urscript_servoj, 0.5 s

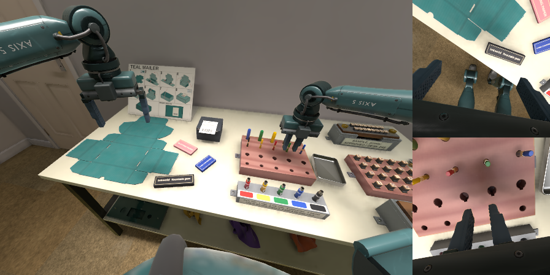R joints 110 66 -119 94 -83 79 -132, 462 -399 123, 0 0 -100, -39 -92 0, 23. L joints 108 30 -92 83 -75 99 -126, 506 139 281, 0 0 -100, 0 -100 0, 110. Torso joints 335. Base. Camera 113 -16 513, 76 -14 -64, -19 -98 0
servoj([1.9123, 1.1527, -2.0780, 1.6364, -1.4449, 1.3714, -2.3083]) # right
rq_move(201) # right
servoj([1.8867, 0.5196, -1.5990, 1.4403, -1.3154, 1.7325, -2.2036]) # left
rq_move(0) # left
set_torso([0.335])
set_base([0.000, 0.000, 0.0000])

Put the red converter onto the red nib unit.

servoj([1.7726, 0.9351, -2.0303, 1.3182, -1.3779, 1.3132, -2.4136]) # right
set_base([0.000, 0.000, -0.0003])
